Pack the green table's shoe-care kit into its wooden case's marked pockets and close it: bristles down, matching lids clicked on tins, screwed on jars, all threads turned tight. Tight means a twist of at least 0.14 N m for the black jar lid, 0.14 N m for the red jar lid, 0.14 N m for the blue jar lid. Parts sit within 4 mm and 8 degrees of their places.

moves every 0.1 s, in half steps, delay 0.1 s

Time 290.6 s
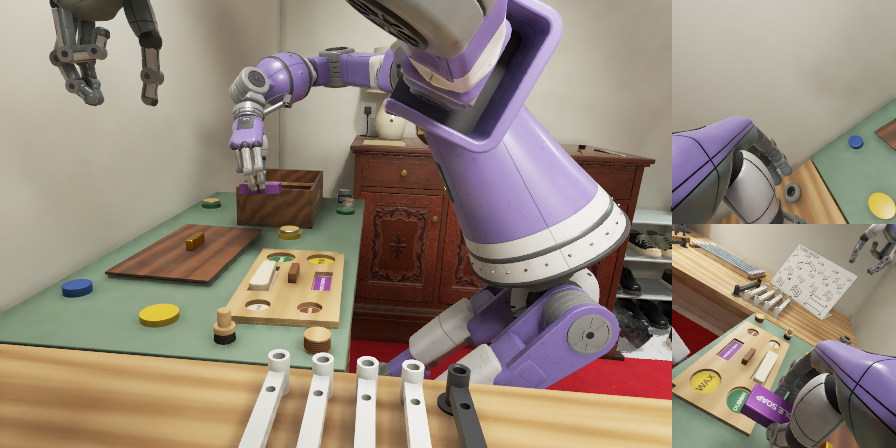C517 R466549469516599496503495400025t515527624i524567625m507567625r490542556e502487552 L443507371500600500599500490045t515491625i521429627m504433626r490460566e514487315

R559502420498424496500e413506422
R559500420498424496500e414508409
R559498420498422496500e417504397
R561502422498422496500e425506389
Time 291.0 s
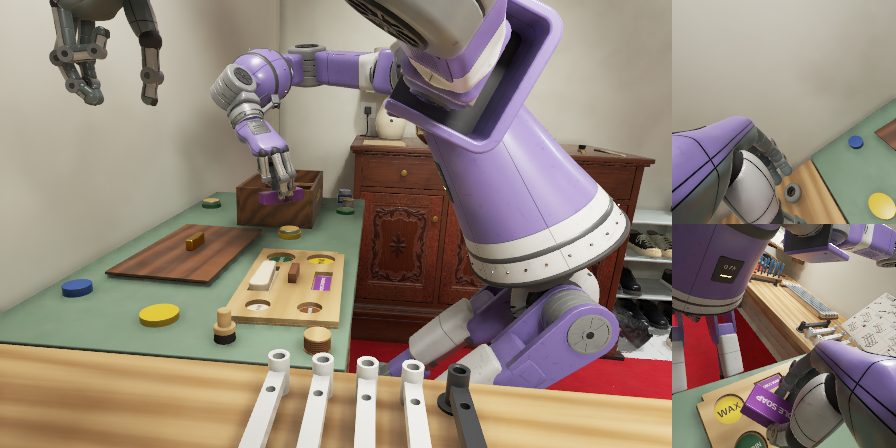C517 R478550453518598505556493418025t515527624i524567625m507567625r490542556e484488537 L443507371500600500599500490045t515491625i521429627m504433626r490460566e514487315

R559502422498422496500e432512374
R557504426498424496500e445510371
R552512434498426498500
R546522443498428498500
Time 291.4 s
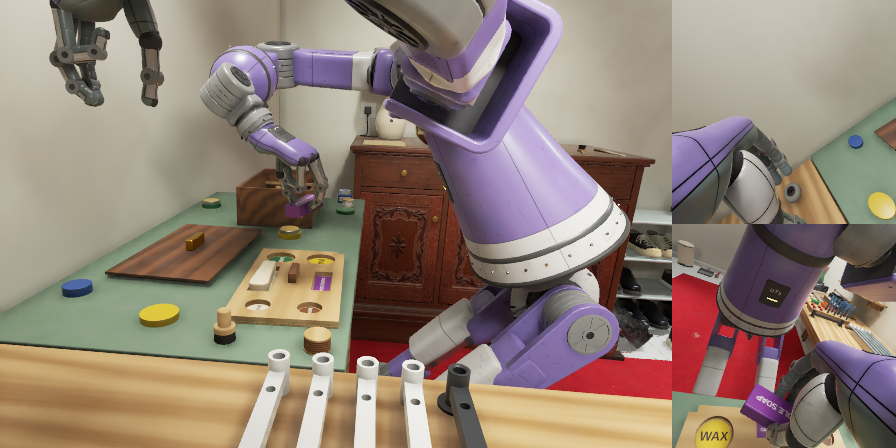C517 R490550437515598513592491461025t515527624i524567625m507567625r490542556e469490511 L443507371500600500599500490045t515491625i521429627m504433626r490460566e514487315

R535534456498448498500
R526538466500470500500e493522430
R519546479500486500500e497522458
R511552485e500526472
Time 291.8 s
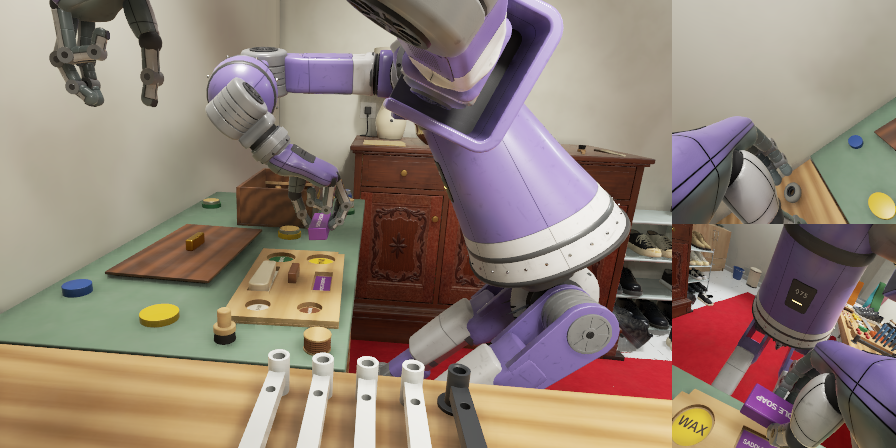C517 R497557428511598517599490494025t515527624i524567625m507567625r490542556e465495490 L443508371500600500599500490045t515491625i521429627m504433626r490460566e514486315

R507556491
R504558496
R502554498
R500550500
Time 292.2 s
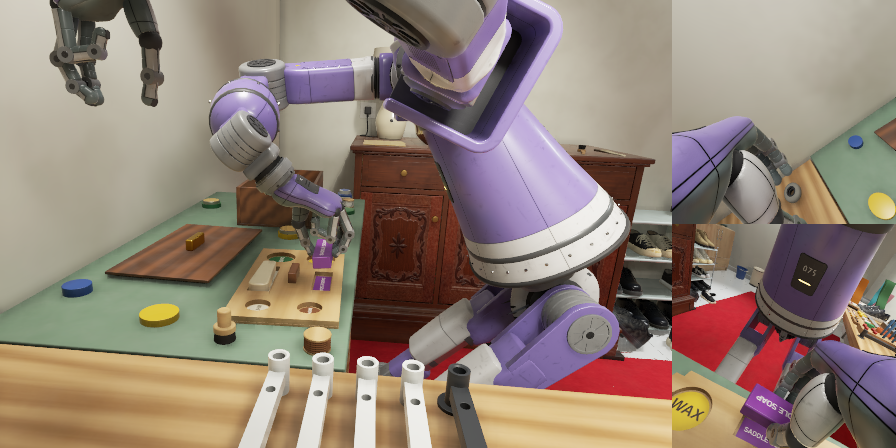C517 R499571427512598517599489495025t515527624i524567625m507567625r490542556e465504485 L443507371500600500599500490045t515491625i521429627m504433626r490460566e514487315

R498530500
hold
R500500500
hold
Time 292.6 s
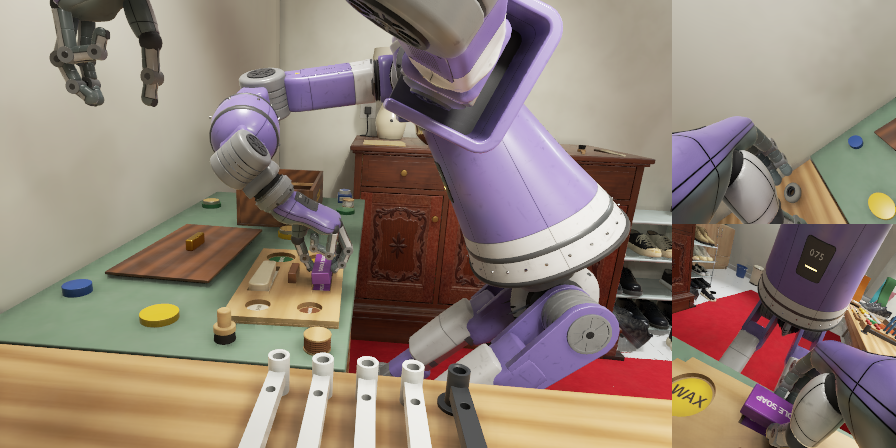C517 R498575427511598517599489495025t515527624i524567625m507567625r490542556e466507484 L443507371500600500599500490045t515491625i521429627m504433626r490460566e514487315

R500500500
R500502496502496500500
R500506494506492500500
R500510496e503518486
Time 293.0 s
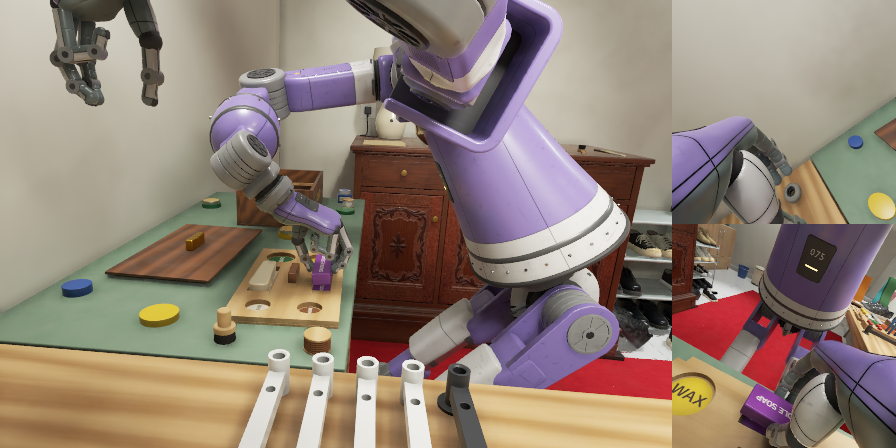C517 R498575426511598518599489496025t515527624i524567625m507567625r490542556e466507484 L443507371500600500599500490045t515491625i521429627m504433626r490460566e514487315

R500512498e504524498
R500508500e504524504
R498502498e504518502
R496500496e504516500
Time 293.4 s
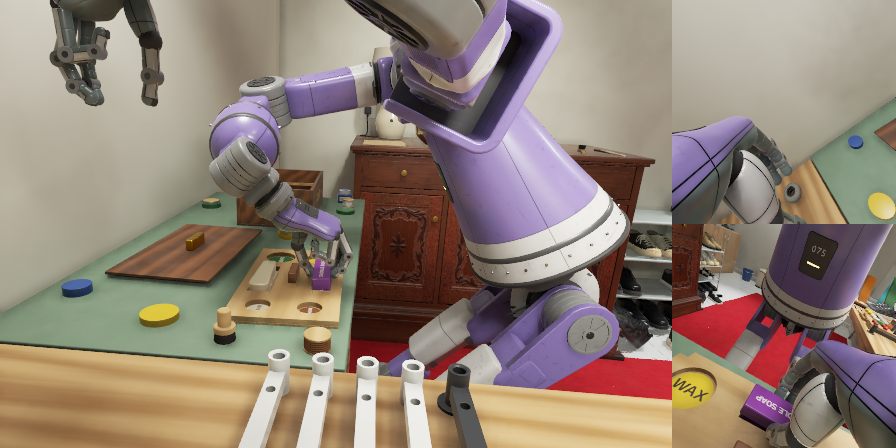C517 R498577426511597520599489498025t515527624i524567625m507567625r490542556e466511482 L443507371500600500599500490045t515491625i521429627m504433626r490460566e514487315

R494502494e504516500
R496504496e504518500
R500506500t500515496m499491497r500501499e504518502
R502506502498500504500e505518508
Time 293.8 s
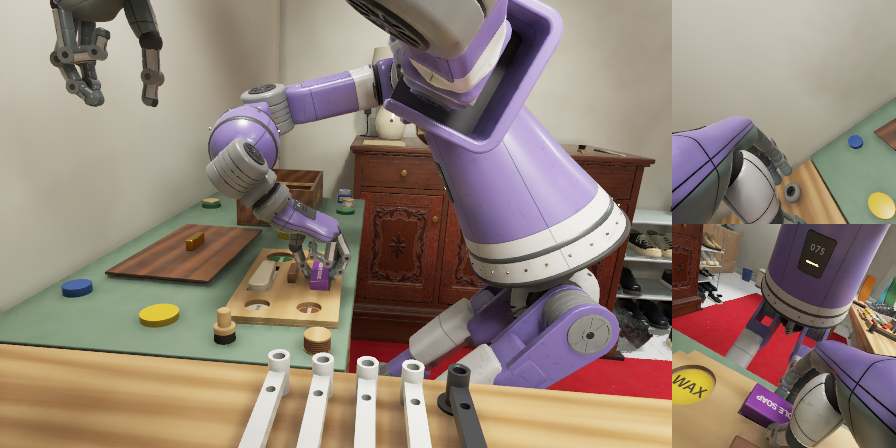C517 R497577425511597520599489498025t515527624i524567625m507567625r490542556e467514482 L443507371500600500599500490045t515491625i521429627m504433626r490460566e514487315

R502506502496500506500e503512510
R504504504495500508500e501504512
R504502504493500511500
R506500504493500511500
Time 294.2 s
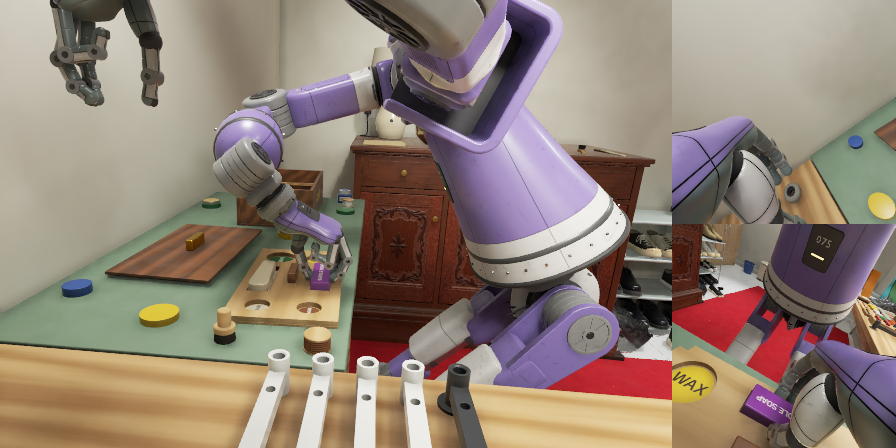C517 R498578426506598517600494498025t515527624i523567625m506567625r490543555e468517484 L443507371500600500599500490045t515491625i521429627m504433626r490460566e514487315

R506500504495500510500
R504500502496500506500
hold
hold
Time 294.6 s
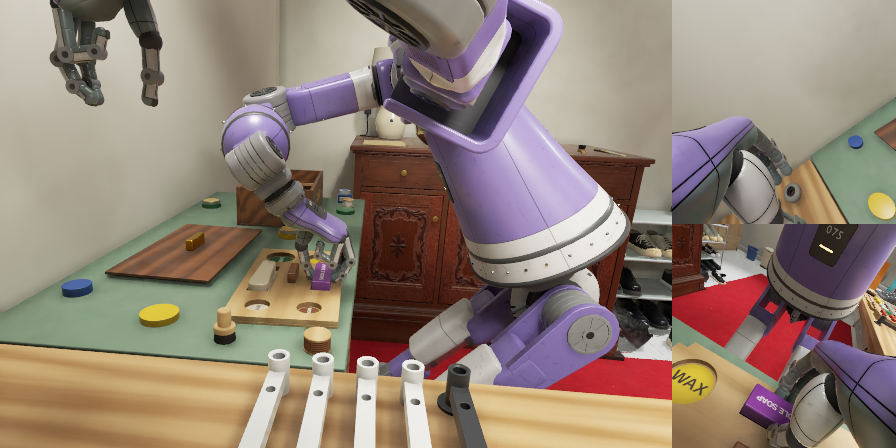C517 R499578426500599514600500498025t515527624i523567625m506566625r490543555e468515487 L443507371500600500599500490045t515491625i521429627m504433626r490460566e514487315

hold
hold
R500502500
hold
R500502502
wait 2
R500502500500498500500t500508499i500497500m500496499
Rt500501500i500500501m500499500
Rt500499500i500501500m500501500
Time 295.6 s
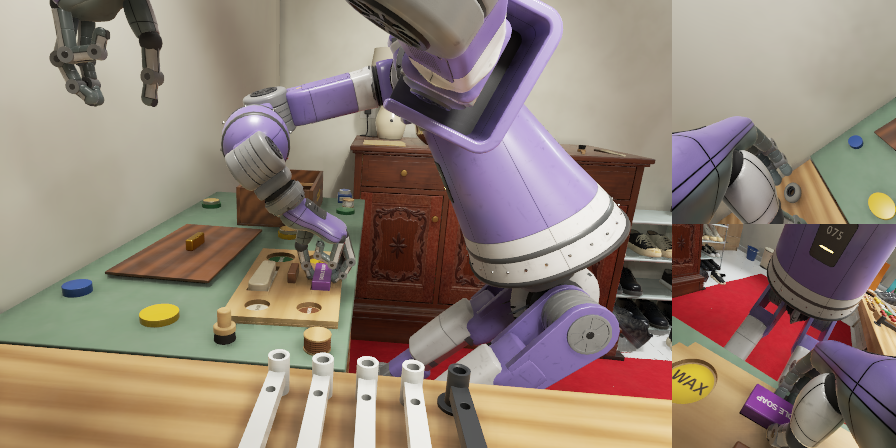C517 R499578426501599513600500498025t515526624i523567625m506566625r490543555e468515487 L443507371500600500599500490045t515491625i521429627m504433626r490460566e514487315

R500500502t500499499i500502499m500502500
Rt500499499i500503499m500503500
R500494500t500498500i500503500m500504500
R496470498500502500500t500497500i500503500m500505500
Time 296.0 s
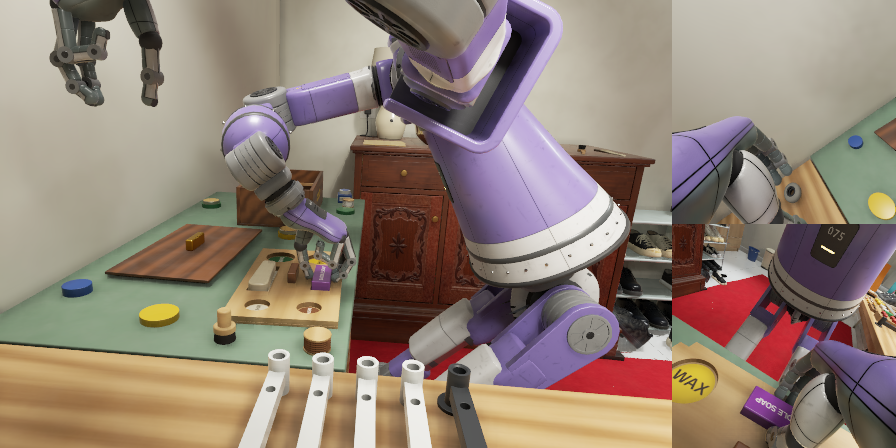C517 R499578426501599513600500499031t515523624i524570625m506568625r490543555e468515487 L443507371500600500599500490045t515491625i521429627m504433626r490460566e514487315

R488446497500506500500t500497500m500504500r500499502
R462442495500526502500i500502500r500498506
R433452492498548502500r500497507e495468542
R407470488496564502500r500498506e499476552
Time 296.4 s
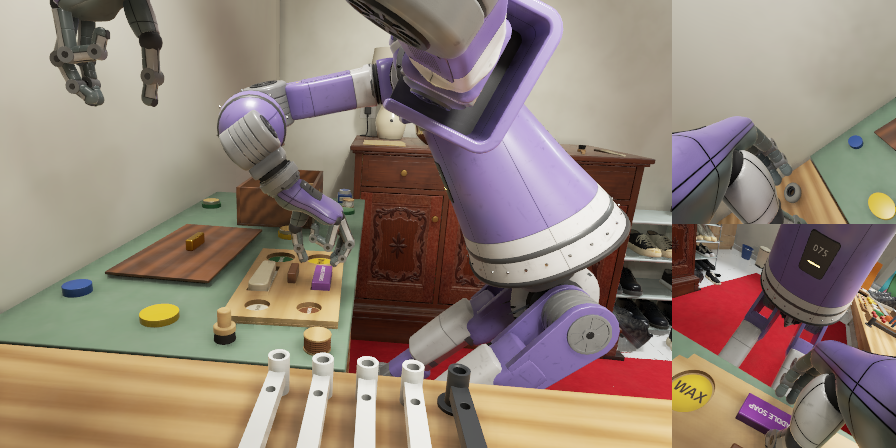C517 R495569425501599513600500491037t515521624i524572625m506573625r490542558e467511489 L443507371500600500599500490045t515491625i521429627m504433626r490460566e514487315

R393486487496574502500r500499505e503488550
R389496485496578502500e505494542
R387496485494578504500
R387496485494578504500
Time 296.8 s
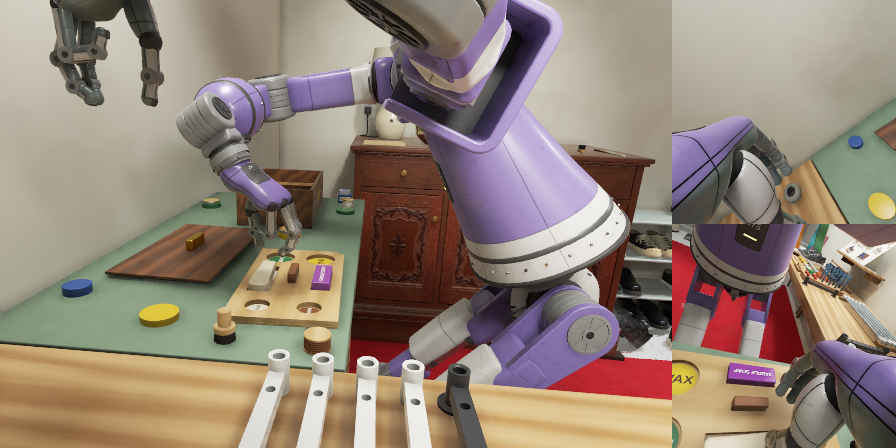C517 R472565422506599509578501438037t515520624i524573625m506573625r490540565e467507501 L443507371500600500599500490045t515491625i521429627m504433626r490460566e514487315

R389496485496576504500
R387496485496576504500e501490512
R387496483498578506500e498482506
R389498483498576506500e496480496
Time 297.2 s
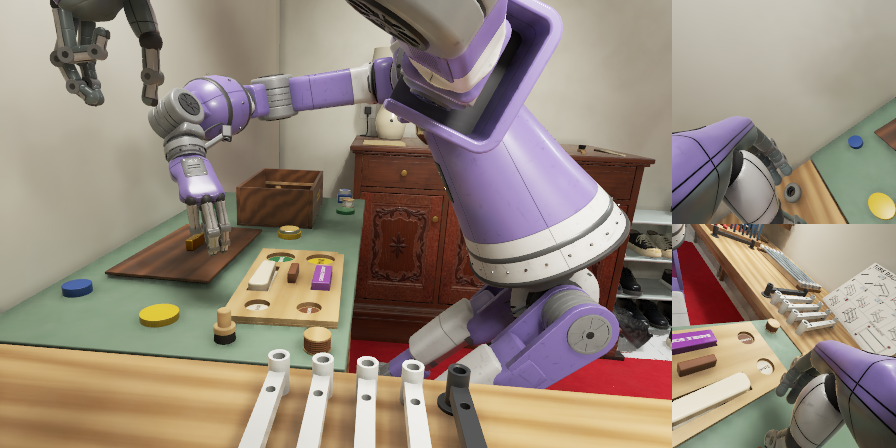C517 R451564420507600503540500409037t515520624i524573625m506573625r490540565e468507504 L443507371500600500599500490045t515491625i521429627m504433626r490460566e514487315

R389498483500576506500
R389496483500578506500
R391496483500578506500
R391496481501576508500e491468452
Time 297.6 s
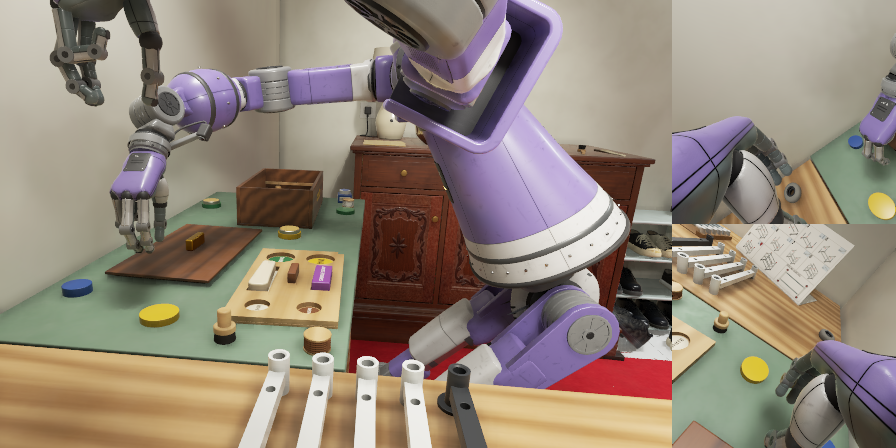C517 R427563417505600501486501401038t515520624i524573625m506573625r490540565e467503501 L443507371500600500599500490045t515491625i521429627m504433626r490460566e514487315

R391496481501574508500e492468440
R409496484501562508500e494474438
R433498488500548506500
R462498495500528504500
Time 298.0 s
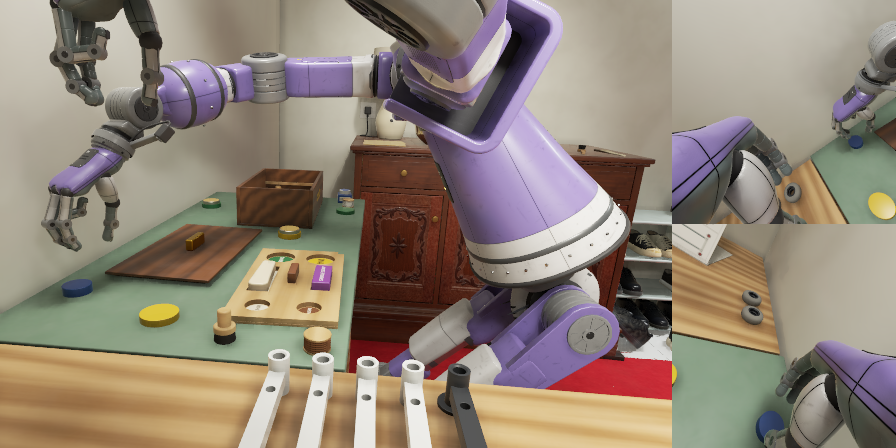C517 R406562414501600499439500421038t515520624i524573625m506573625r490540565e465497490 L443507371500600500599500490045t515491625i521429627m504433626r490460566e514487315

hold
hold
hold
R500528498502500502500t500494500i500507500m500507500
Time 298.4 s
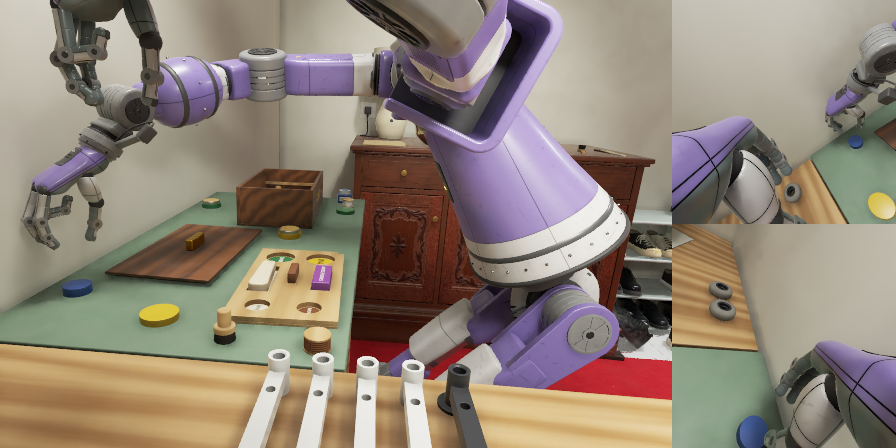C517 R401562413500600499430499429038t515520624i524573625m506573625r490540565e465496486 L443507371500600500599500490045t515491625i521429627m504433626r490460566e514487315

R498556498t500492500i500508500m500508500
R500574498
R498568500
R500558500e505548488
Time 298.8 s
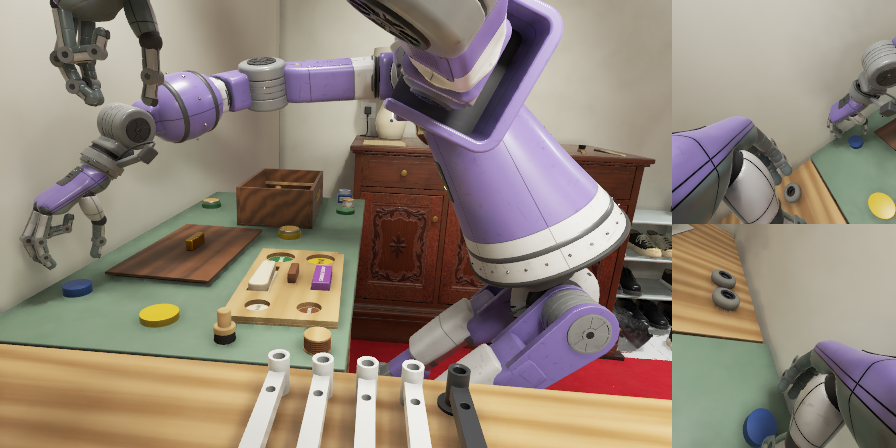C517 R401571413499600500430500429051t515514624i524580625m506580625r490540565e465502484 L443507371500600500599500490045t515491625i521429627m504433626r490460566e514487315

R500548500e507546491
R500530500e506530494
hold
R500500500
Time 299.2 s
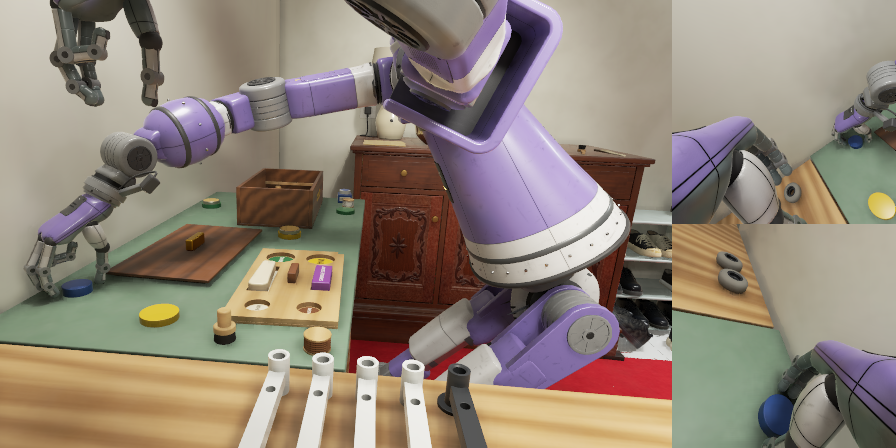C517 R401581413500600500430500429053t515513624i524581625m506581625r490540565e467511482 L443507371500600500599500490045t515491625i521429627m504433626r490460566e514487315

hold
Rt500504500i500497500m500498500
R500500500500498500500t500506500i500495500m500495500
Re500508500
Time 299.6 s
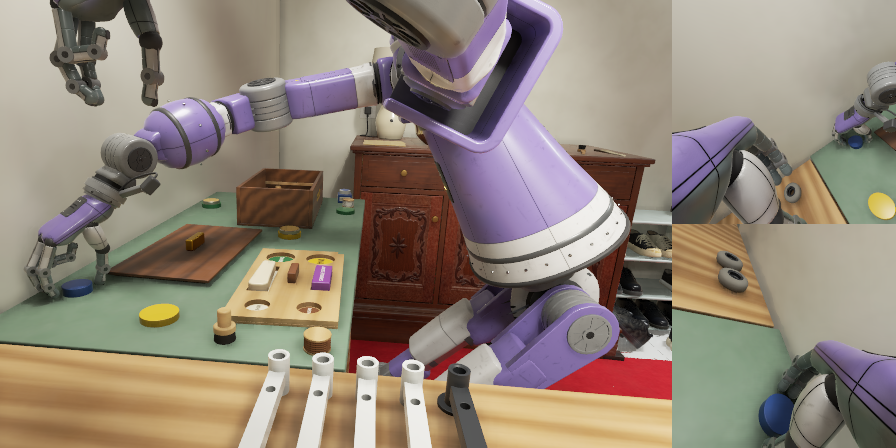C517 R401581413499600500430500429052t515513624i524580625m506581625r490540565e467511482 L443507371500600500599500490045t515491625i521429627m504433626r490460566e514487315

Rt500504500i500496500m500495500
R500500500500502500500t500503500i500496500m500495500e502510502
Rt500503500i500496500
Rt500499500i500496500m500495500
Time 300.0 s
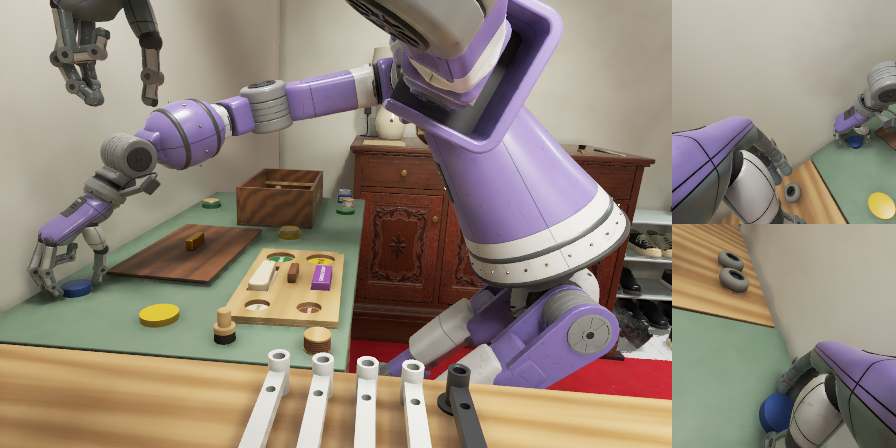C517 R401581413499600500430500428040t515519624i524574625m506574625r490540565e467512482 L443507371500600500599500490045t515491625i521429627m504433626r490460566e514487315

Rt500502500i500501500m500499500
Rt501509499i500498500m500497499r500500499
Rt502517497i499495499m500495498r500500497
Rt501517497i499493499m500493498
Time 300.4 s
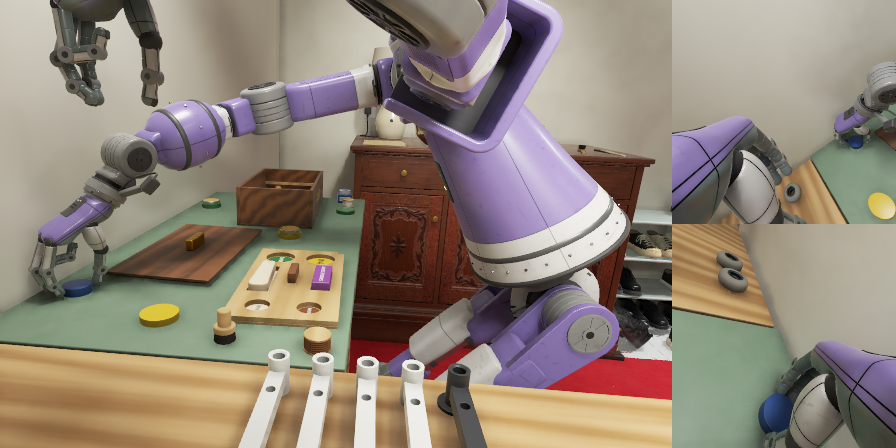C517 R401581413499600500430500429039t515519624i524573625m506572625r490540565e467513482 L443507371500600500599500490045t515491625i521429627m504433626r490460566e514487315

Rt501517497i499491499m500491498r500500497
R500496500r500500497
R500468500i499491498
R500434500m500491497r500501497
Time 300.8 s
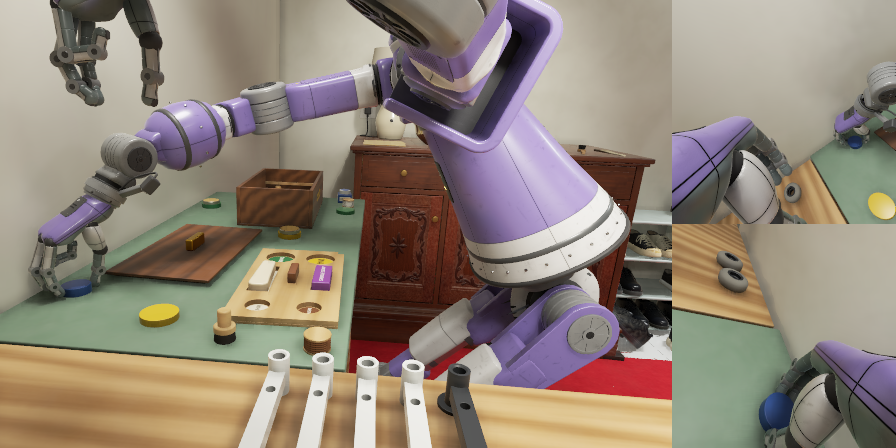C517 R401581413499600500430500429036t515521624i524573625m506572625r490540561e467513482 L443507371500600500599500490045t515491625i521429627m504433626r490460566e514487315

R502406504
R509394513t501517496r500501497
R520400535500496500500e496434564
R534416560500494498500
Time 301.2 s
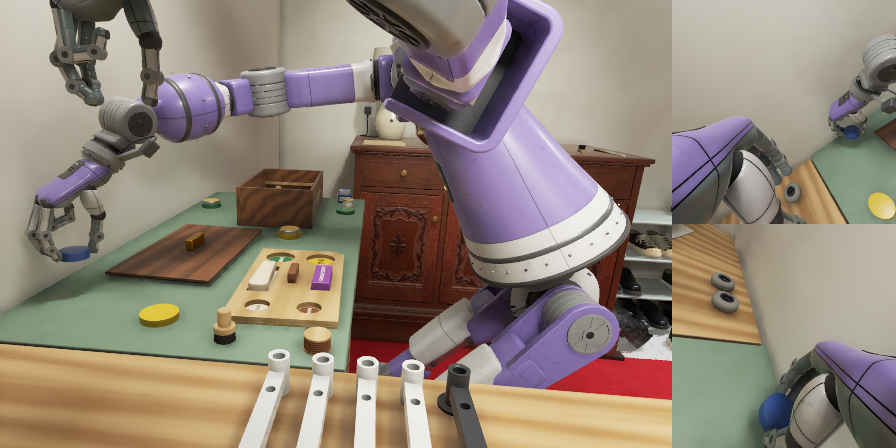C517 R401564414499600500430499429036t515521624i523572625m506571625r490541558e465503488 L443507371500600500599500490045t515491625i521429627m504433626r490460566e514487315

R547450581502492498500r500501499
R554474595500490498500
R559494602500490498500e536490616
R559500604500490498500e545492611
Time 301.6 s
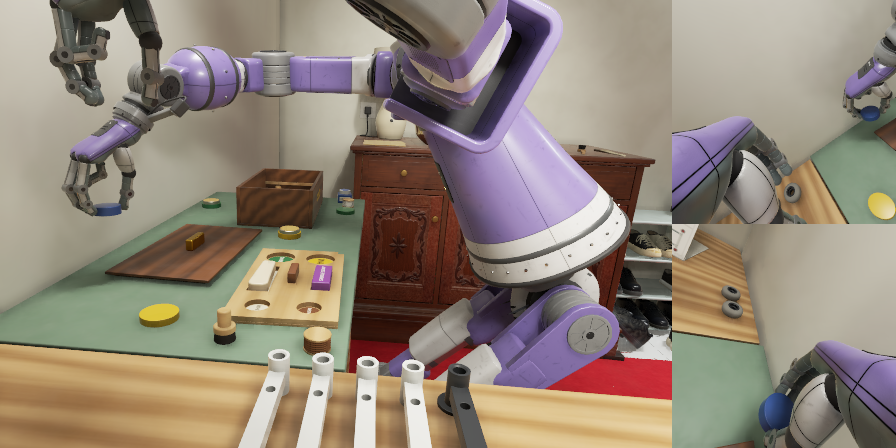C517 R410552429498600500434499425036t515521624i523572625m506571625r490542556e468495509 L443507371500600500599500490045t515491625i521429627m504433626r490460566e514487315

R561502602502490498500e551496603
R559502602502490498500e559500598
R559504602500488498500e566502594
R559502604500488498500e574500589
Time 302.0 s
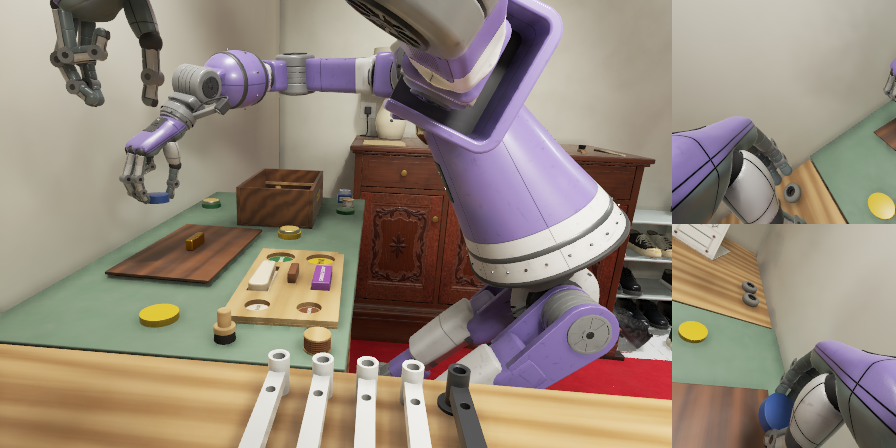C517 R423551450498600501439499421036t515521624i523572625m506571625r490542556e479493531 L443508371500600500599500490045t515491625i521429627m504433626r490460566e514487315

R559502602500490498500
R559502602502490498500
R561502604502490498500
R559502600500490498500
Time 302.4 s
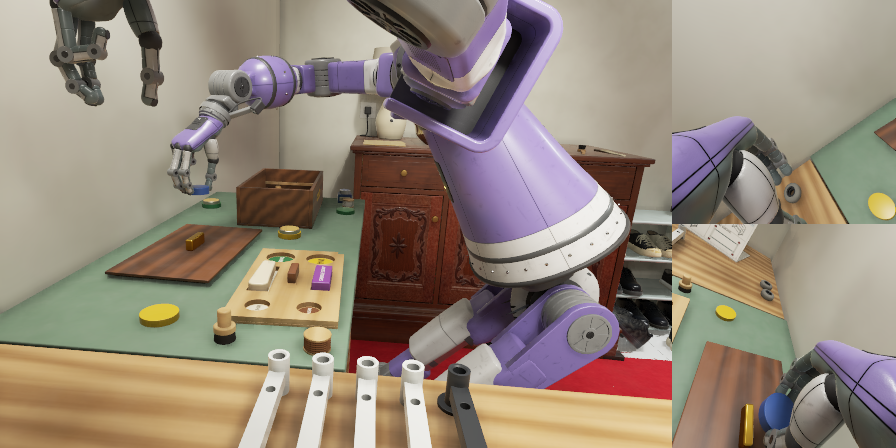C517 R435551471498600501445499416036t515521624i523572625m506571625r490542556e496494548 L443507371500600500599500490045t515491625i521429627m504433626r490460566e514487315

R561502602500490498500
R559502602500490498500
R561502604500492498500
R559502600500492498500
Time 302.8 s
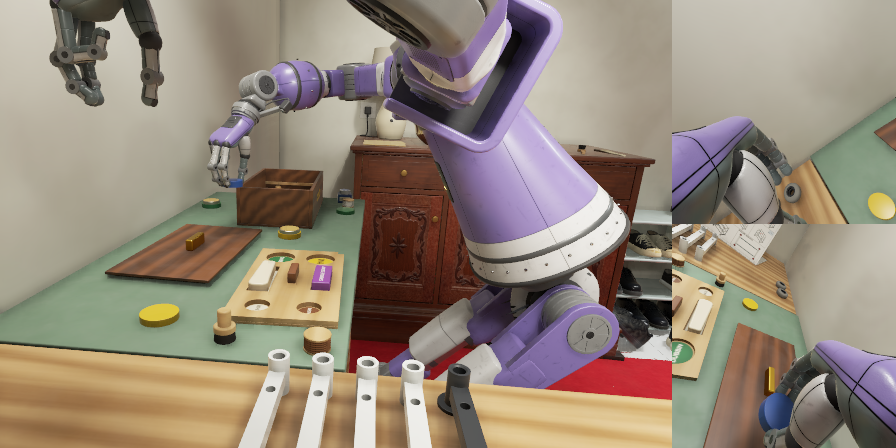C517 R448551492498600500451499413036t515521624i523572625m506571625r490542556e516496559 L443507371500600500599500490045t515491625i521429627m504433626r490460566e514487315

R559502602502492498500t500517496m500492498r500501499
R559502602502492498500
R559502602500494498500
R559502600500494498500
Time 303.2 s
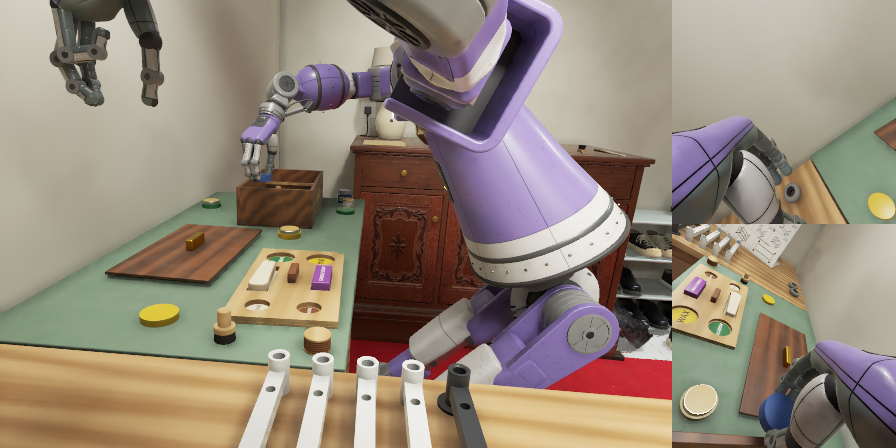C517 R461551513498600501456500410036t515521624i523572625m506572625r490543556e537496564 L443507371500600500599500490045t515491625i521429627m504433626r490460566e514487315

R561500604500492500500e576502499 Le500500498
R561500600500492500500
R561500602500494498500
R561502602502494498500
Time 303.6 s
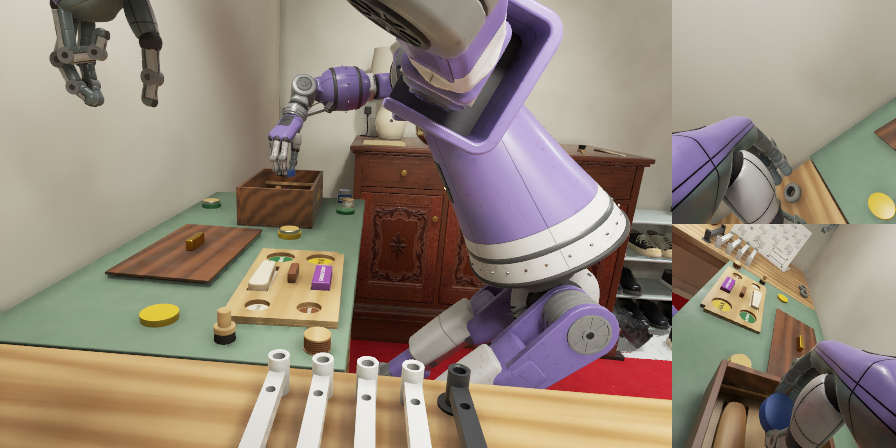C517 R473551534498600500461499408036t514521624i523572625m506572625r490543555e553495564 L443507371500600500599500490045t515491625i521429627m504433626r490460566e514487315

R559502600502492498500
R559500600502492498500
R557500600502492498500e520504497
R559502602502494500500e514508497
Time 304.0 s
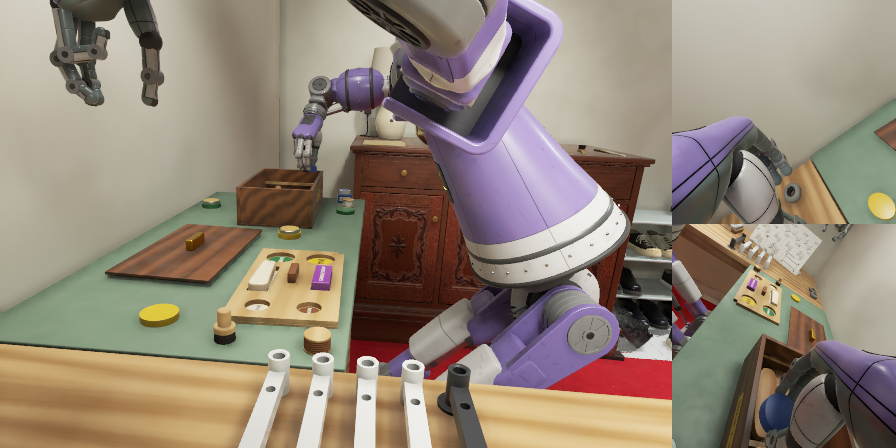C517 R486551555498600500466499406036t514521624i523572625m506572625r490543555e562495562 L443507371500600500599500490045t515491625i521429627m504433626r490460566e514487315

R559502602500494500500
R561502602502492498500
R561504602502492498500
R557510598502492498500
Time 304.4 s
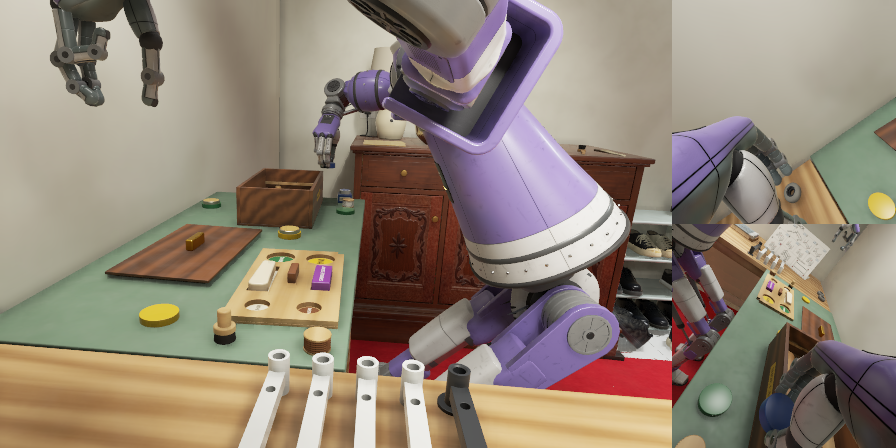C517 R499551575498600500470499404036t514521624i523572625m506572625r490543555e564496561 L443507371500600500599500490045t515491625i521429627m504433626r490460566e514487315

R545524581502494498500
R534540560502496498500
R521552539
R510556523
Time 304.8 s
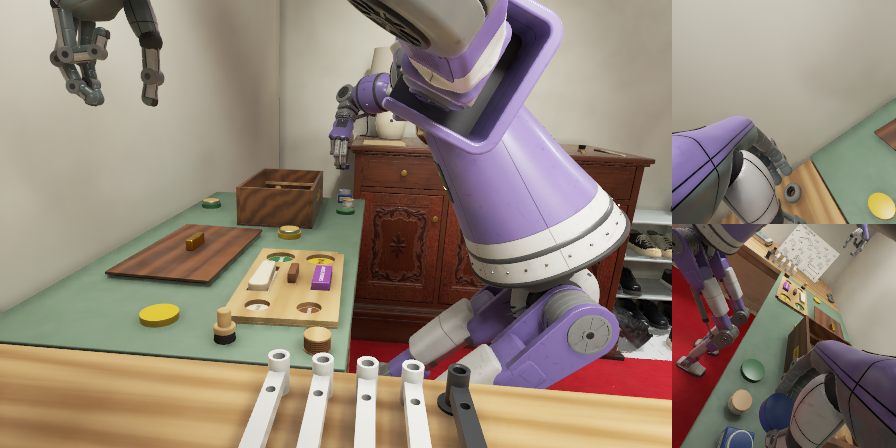C517 R509556592498600499475499403036t514521624i523572625m506572625r490543555e558496563 L443507371500600500599500490045t515491625i521429627m504433626r490460566e514487315

R505556512
R502552504
R500532502t502517496i500493499m499491497
hold
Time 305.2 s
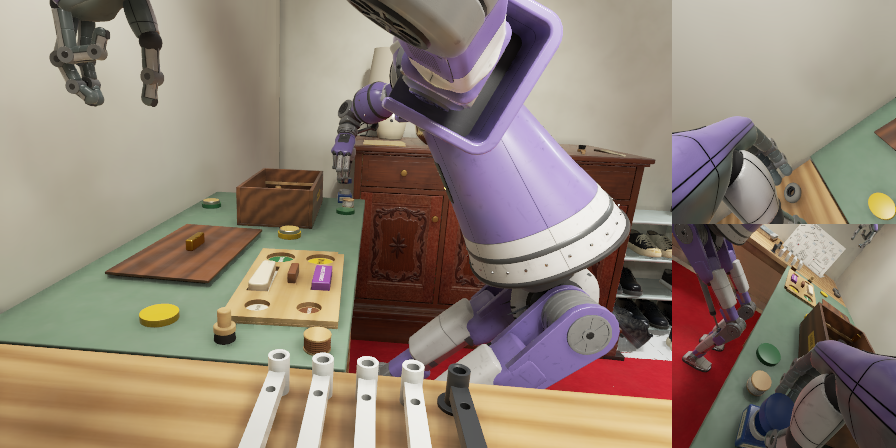C517 R511568595499600500475500403036t514521624i523572625m506572625r490543555e551497564 L443507371500600500599500490045t515491625i521429627m504433626r490460566e514487315

hold
hold
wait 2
R498500498
hold
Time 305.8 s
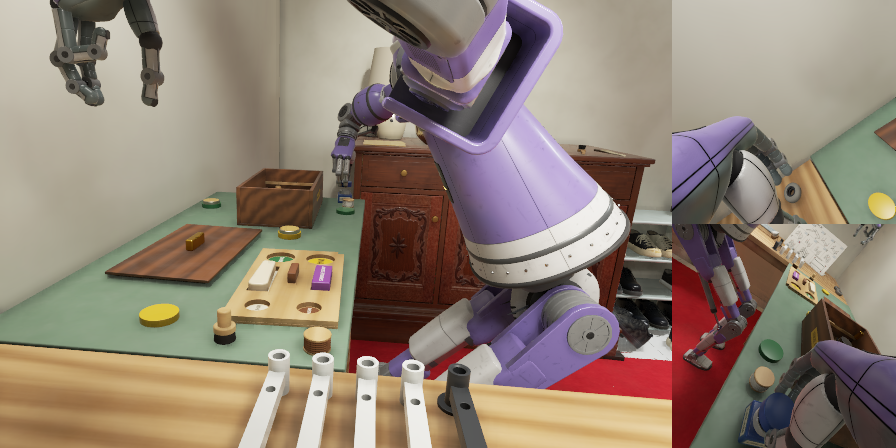C517 R511569595498600500475500403036t515521624i524572625m506572625r490543555e551497564 L443507371500600500599500490045t515491625i521429627m504433626r490460566e514487315

hold
hold
R502504502500500498500
R504510502
R504512502
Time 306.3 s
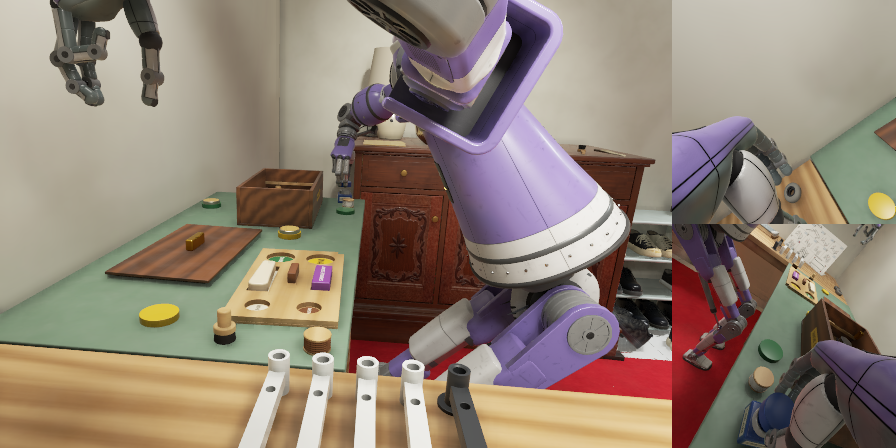C517 R511569595499600500475500403036t515521624i524572625m506572625r490543555e551497564 L443507371500600500599500490045t515491625i521429627m504433626r490460566e514487315

R502510502
R500510500
R500510500
R500512500
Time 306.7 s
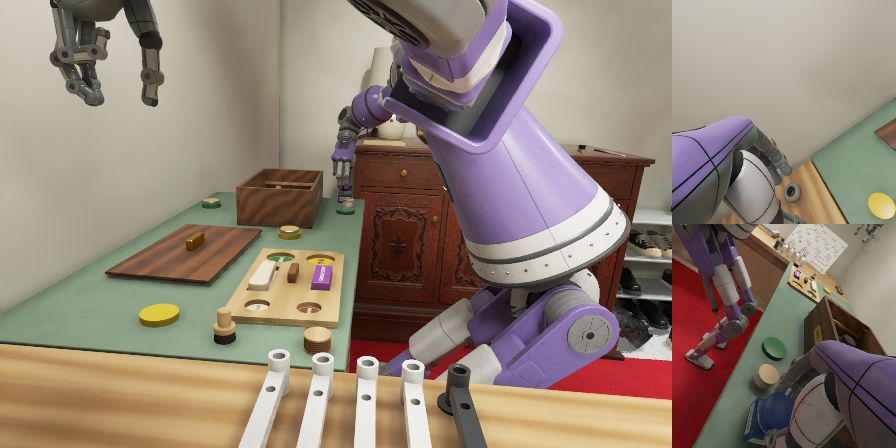C517 R511571596499600500475500403036t515521624i524572625m506572625r490543555e550497564 L443507371500600500599500490045t515491625i521429627m504433626r490460566e514487315

R500512500
hold
R500502500
hold
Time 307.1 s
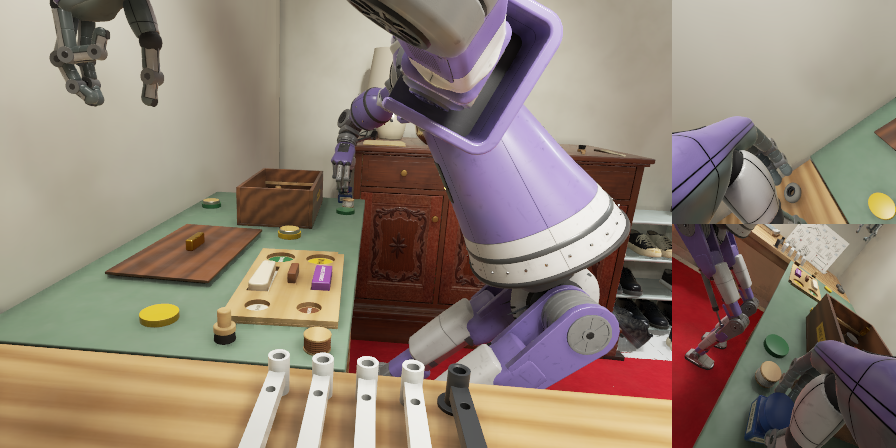C517 R511573596499600500475500403036t515521624i524572625m506572625r490543555e549498564 L443507371500600500599500490045t515491625i521429627m504433626r490460566e514487315

hold
R500502500
R500502500500502500500
R500502500500518500500
R500504500500538500500
R500504500500562500500e557496490
R502504500500580500500
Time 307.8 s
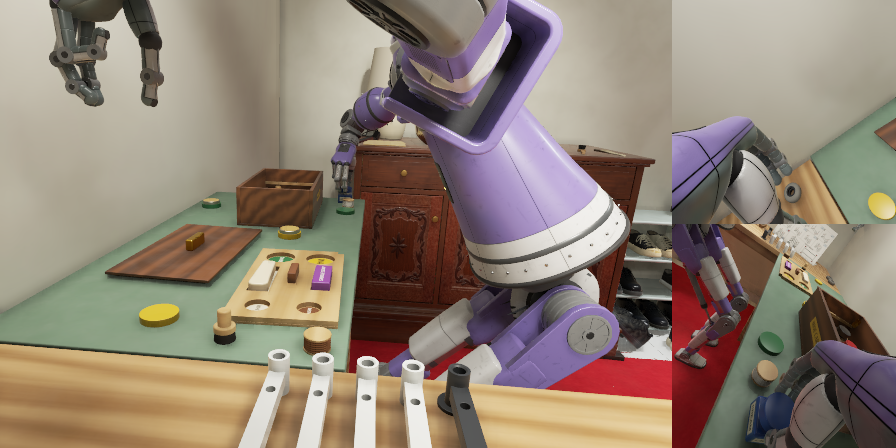C517 R511573596499600500462500407036t515521624i524572625m506572625r490543555e552497564 L443507371500600500599500490045t515491625i521429627m504433626r490460566e514487315

R502504500500590500500
R502504500500592500500
R502504500500592502500
R502504500500590502500
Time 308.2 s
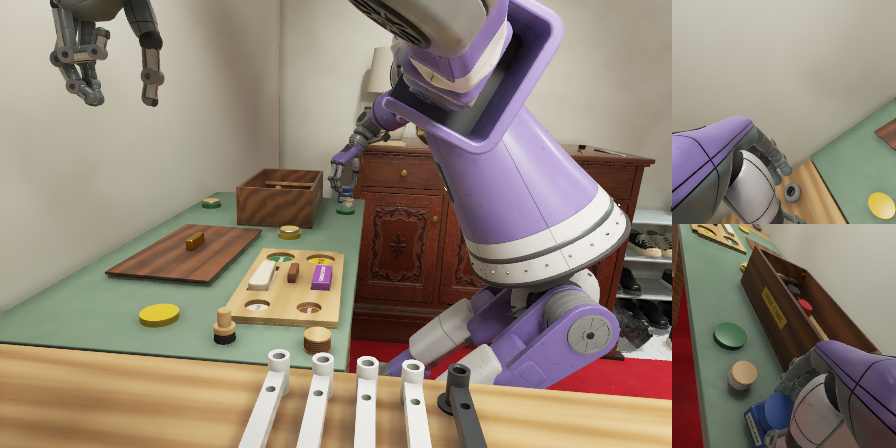C517 R511574596500600501416501445036t514521624i524572625m506572625r490543555e569494560 L443507371500600500599500490045t515491625i521429627m504433626r490460566e514486315

R502504500500590502500
R502504500500590502500i498492499
R502504500500580502500
R502504500500568500500
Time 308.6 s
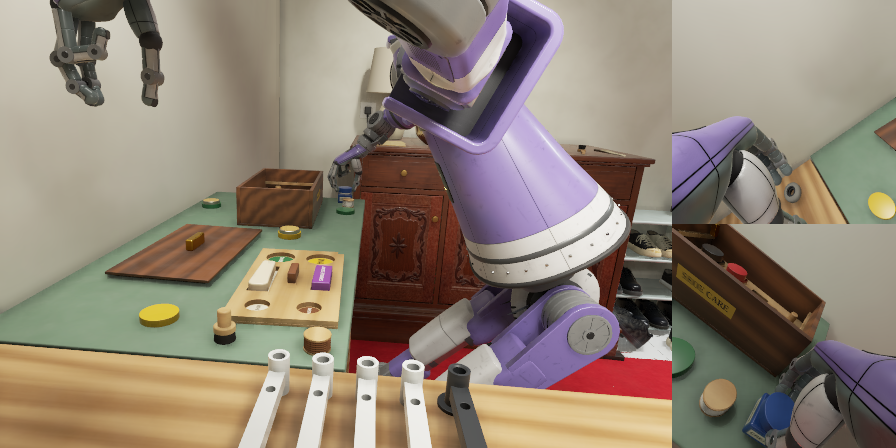C517 R511574596500600501400500506036t514521624i524572625m506572625r490543555e580486554 L443507370500600500599500490045t515491625i521429627m504433626r490460566e514486315

R500504502500560500500
R500504500500552500500
R498504498500548500500e418432509
R498504498500544500500e408442508
